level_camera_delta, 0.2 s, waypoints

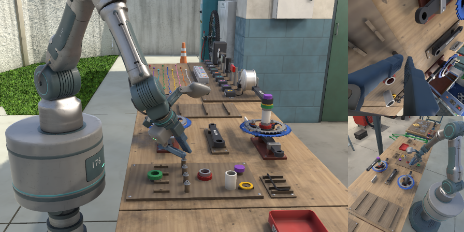R 35 456 1038, 42 83 38, 61 -56 56, 9. Base. Camera 513, 0 32 95, 100 0 0

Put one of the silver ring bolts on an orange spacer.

R498502499500500500518 B500500500
